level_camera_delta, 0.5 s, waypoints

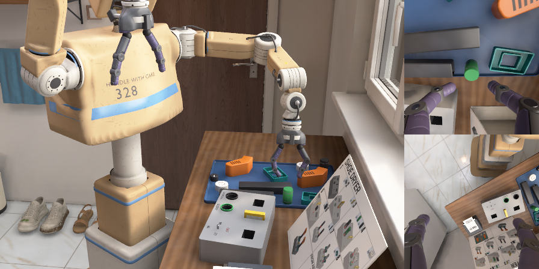R -147 262 1034, 0 100 0, 64 0 77, 126, tips 0 -74 146, 0 74 147. L 277 679 1332, -3 98 -20, 100 1 -10, 49, tips 0 33 146, 0 -33 146. Base. Camera 1626, 0 38 93, 100 1 0

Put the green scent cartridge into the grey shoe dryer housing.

R500500500500500500500 L499539493499500499501t500500501i500500501 B500500500
